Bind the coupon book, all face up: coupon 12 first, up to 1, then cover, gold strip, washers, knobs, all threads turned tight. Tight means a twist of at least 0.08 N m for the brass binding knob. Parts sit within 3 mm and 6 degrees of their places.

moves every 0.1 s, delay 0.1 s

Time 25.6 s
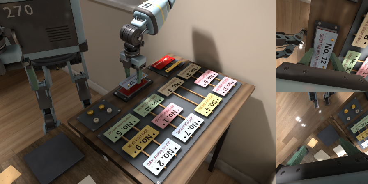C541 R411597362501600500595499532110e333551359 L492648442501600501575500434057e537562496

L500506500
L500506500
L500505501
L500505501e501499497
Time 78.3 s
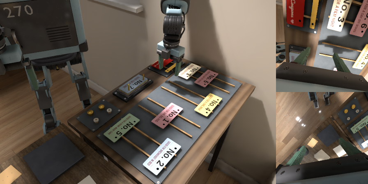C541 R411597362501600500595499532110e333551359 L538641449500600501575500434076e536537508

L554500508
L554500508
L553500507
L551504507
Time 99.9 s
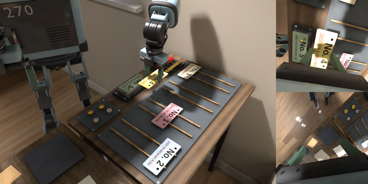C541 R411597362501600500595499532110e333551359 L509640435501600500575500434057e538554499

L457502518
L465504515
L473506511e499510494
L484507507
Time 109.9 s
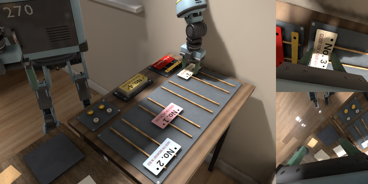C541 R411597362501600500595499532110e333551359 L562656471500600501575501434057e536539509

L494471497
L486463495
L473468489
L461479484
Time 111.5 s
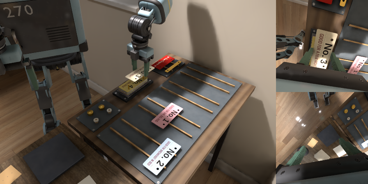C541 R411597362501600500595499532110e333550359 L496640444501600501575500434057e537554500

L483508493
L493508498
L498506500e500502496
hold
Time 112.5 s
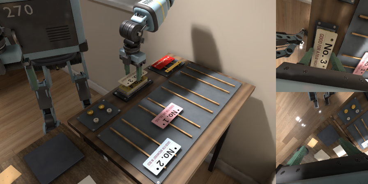C541 R411597362501600500595499532110e333550359 L492644442500600501575500433057e537560497

L501505501
L500505500
L500505500
L500505500
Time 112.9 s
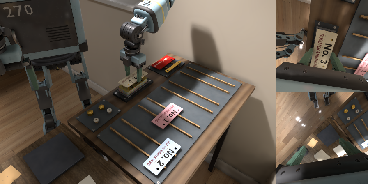C541 R411597362501600500595499532110e333550359 L492646442500600501575500433057e537561497

L500505500
L500504500
L500505500
L500505500
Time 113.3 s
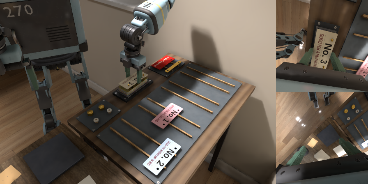C541 R411597362501600500595499532110e333550359 L492648442500600501575500433057e537562497

L500505500
L500505500
L500505500
L500504500
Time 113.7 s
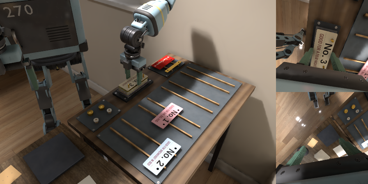C541 R411597362501600500595499532110e333550359 L492650442500600501575500433057e536564496

hold
hold
L500500500
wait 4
L500500500500500500510
L500500500500500500508
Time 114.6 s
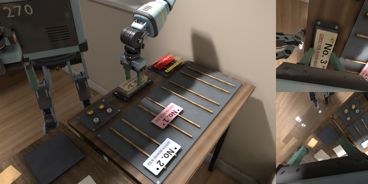C541 R411597362501600500595499532110e333550359 L492651442500600501575500433059e536564496

hold
hold
L500496499
L501488497
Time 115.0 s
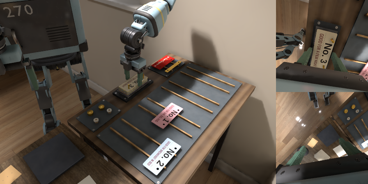C541 R411597362501600500595499532110e333550359 L492650442500600501575500433065e536564496

L503481487
L507479472
L511483459500500500511
L513491450
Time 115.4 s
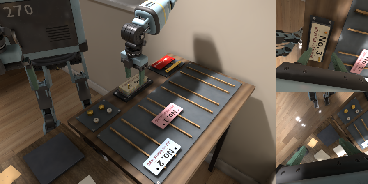C541 R411597363501600500595499532110e333550359 L495642431501600501575500433067e537565492

L514497447
L514500446
L514500447
L514500446
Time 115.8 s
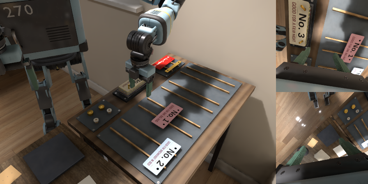C541 R411597362501600500595499532110e333550359 L501642409500600501575500433076e534575477

L514500446
L514500447e487508457
L514500447
L514500447
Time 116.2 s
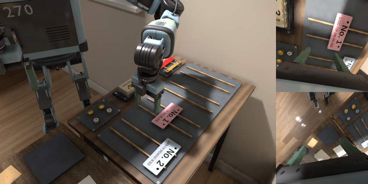C541 R411597362501600500595499532110e333550359 L507642386500600501575501433076e528579459

L514501447
L515501446
L514503449500500499500
L512505454
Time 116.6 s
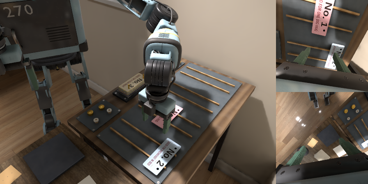C541 R411597362501600500595499532110e333550359 L513642363500600501575501433076e518579439

L511509460
L509516469
L506521479
L504519490
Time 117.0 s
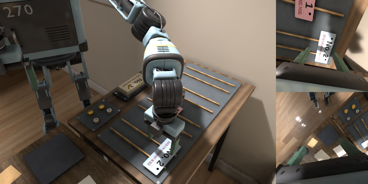C541 R411597362501600500595499532110e333550359 L516648349500600502575501433076e504577423

L503513498
L502507501
hold
hold
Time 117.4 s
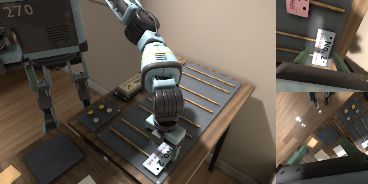C541 R411597362501600500595499532110e333550359 L517651349501600501575500433076e502577421

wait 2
L500501500500500500492
L500507500
L501512499
L501514499
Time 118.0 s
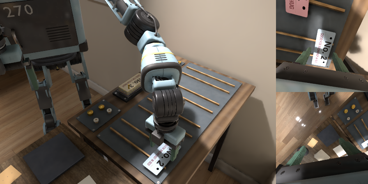C541 R411597362501600500595499532110e333550359 L517653349501600501575500433068e499578420

L501511499
L500506500
hold
hold
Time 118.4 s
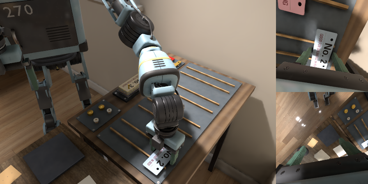C541 R411597362501600500595499532110e333550359 L517657348501600501575500433068e497578418

L500500500500500500483
hold
hold
hold
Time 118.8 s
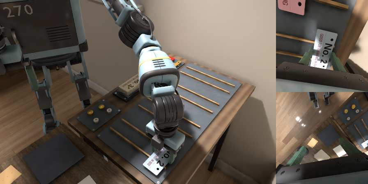C541 R411597362501600500595499532110e333550359 L517657348501600501575500433057e497578418

L500499500
L500492500
L500483501
L499475507
L496470514e535499527
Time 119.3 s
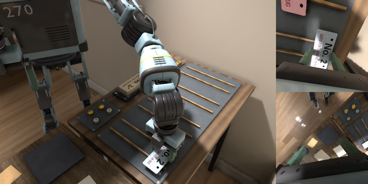C541 R411597362501600500595499532110e333550359 L517652349501600501575500433057e503578423

L495471521e535498530
L492480530e533501535
L490488539
L488495547
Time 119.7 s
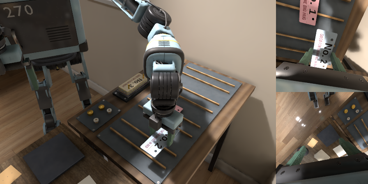C541 R411597362501600500595499532110e333551359 L514642359501600501575499433057e518578438

L486496551
L485499555
L485500555
L485500554
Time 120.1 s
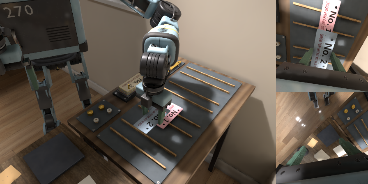C541 R411597362501600500595499532110e333551359 L509640381501600501574499433057e528579458

L485500554
L485500555
L485501555
L485501555
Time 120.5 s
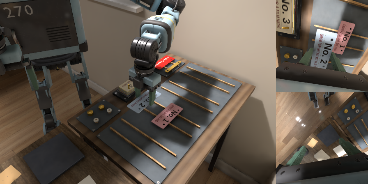C541 R411597362501600500595499532110e333551359 L502640405501600501574500433057e534575476

L486500554
L486500553
L486500552
L488502546
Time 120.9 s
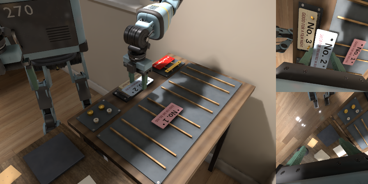C541 R411597362501600500595499532110e333551359 L496640428501600501575500433057e537565492

L490504537
L493507524
L497509511
L499507504
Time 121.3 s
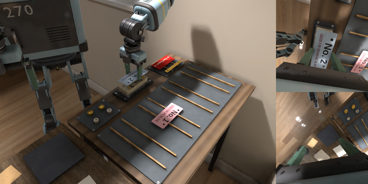C541 R411597362501600500595499532110e333551359 L492642442501600501575500433057e537561497

L500503501
hold
hold
hold
L500502500
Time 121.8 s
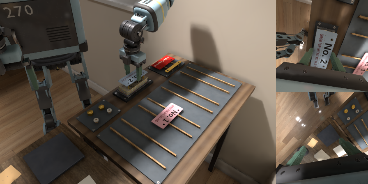C541 R411597362501600500595499532110e333551359 L492643442501600501575500433057e537561498

L500504500
L500505500
L500505500
L500506500
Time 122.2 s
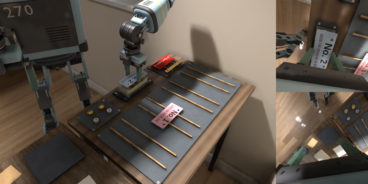C541 R411597362501600500595499532110e333551359 L492645442501600501575500433057e537562497

L500506500
L500505500
L500505500
L500505500
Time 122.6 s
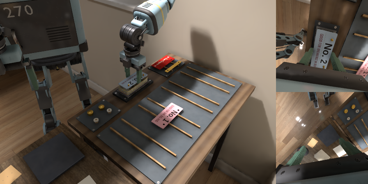C541 R411597362501600500595499532110e333551359 L492648442501600501575500433057e536563497

L501505500
L501505500
L500505500
hold
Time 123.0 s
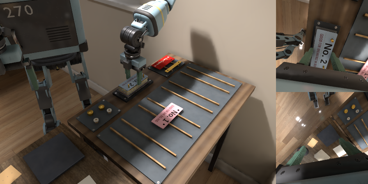C541 R411597362501600500595499532110e333551359 L492650442501600501575500433057e536565497

hold
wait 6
L500500500500500500510
L500500500500500500508
hold
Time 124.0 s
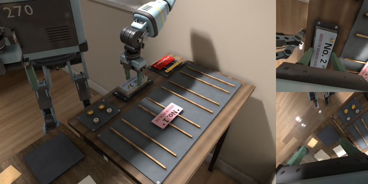C541 R411597362501600500595499532110e333551359 L492650442501600501575500433065e536565497

hold
L500497499
L501490498
L506484492
L515480479
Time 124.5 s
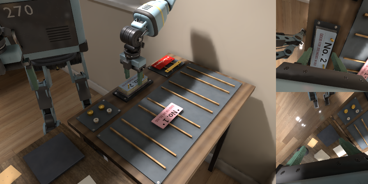C541 R411597362501600500595499532110e333551359 L492647442501600501575500433065e537563497

L524483467500500500511
L529490460
L531497457
L531499456
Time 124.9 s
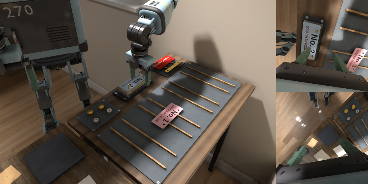C541 R411597362501600500595499532110e333551359 L503642427500600501575500433076e537565491

L531500456
L531500456
L531502457
L530506459
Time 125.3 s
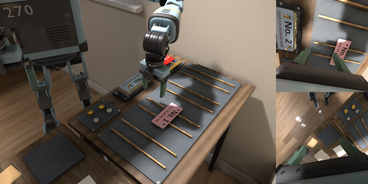C541 R411597362501600500595499532110e333551359 L516642408500600501574501433076e535573479

L526511465
L518518476
L510521486
L504517494
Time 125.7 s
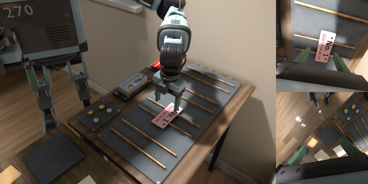C541 R411597362501600500595499532110e333551359 L526647395500600501575501433076e531578469

L501510499
L500505501
hold
hold
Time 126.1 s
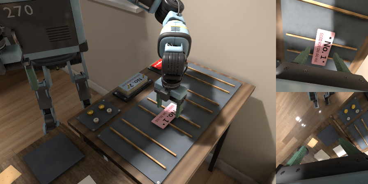C541 R411597362501600500595499532110e333551359 L526651395500600501575500433076e531579469

hold
hold
L500504500500499500492
L500508500
L500511500500500500500
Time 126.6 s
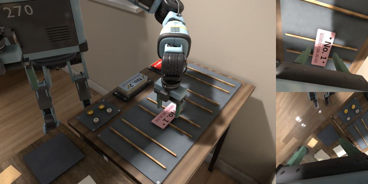C541 R411597362501600500595499532110e333551359 L526653395501600501575500434068e530580469

L500512500
L500510500
L500506500
hold
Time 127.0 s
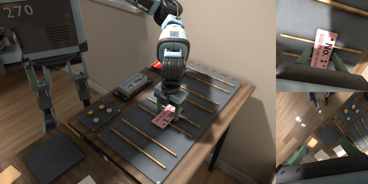C541 R411597362501600500595499532110e333551359 L526657395501600501575500434068e529582468

hold
L500500500500500500483
hold
hold
hold
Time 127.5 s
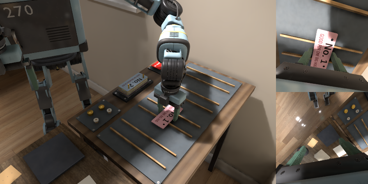C541 R411597362501600500595499532110e333551359 L526657395501600501575500434057e529582468

L500499499
L500492500e503494499
L499482501
L495469507
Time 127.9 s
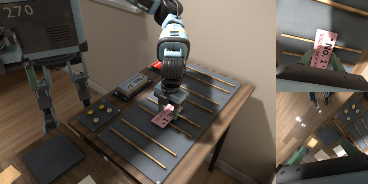C541 R411597362501600500595499532110e333550359 L526653395501600501575500434057e530580469

L489462516
L480468528
L472482539
L468493544
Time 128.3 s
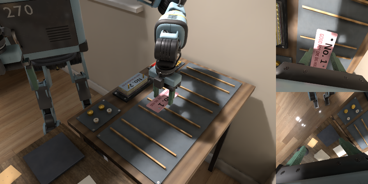C541 R411597362501600500595499532110e333551359 L518641406501600501575500434057e535572479

L468498545
L467500546
L467500545
L468500544
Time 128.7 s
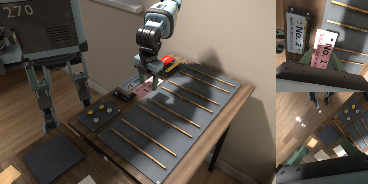C541 R411597362501600500595499532110e333551359 L504640425501600501575500434057e537565491

L470501542
L474503535
L480506527
L488508517
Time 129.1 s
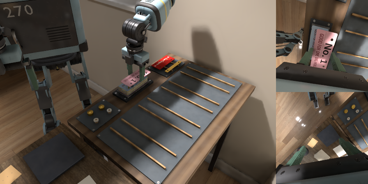C541 R411597362501600500595499532110e333551359 L493641440501600501575500434057e537561497

L495508508
L499506502
hold
hold
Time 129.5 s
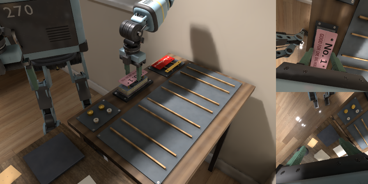C541 R411597362501600500595499532110e333551359 L492644442501600501575500434057e537562498

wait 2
L500502500
L500504500
L500505500
L500505500
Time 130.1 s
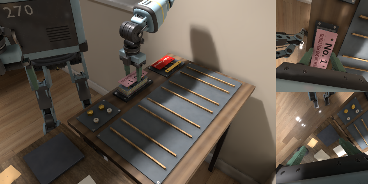C541 R411597362501600500595499532110e333551359 L492645442501600501575500434057e536562498

L500505500
L500504500
L500504500
L500505500
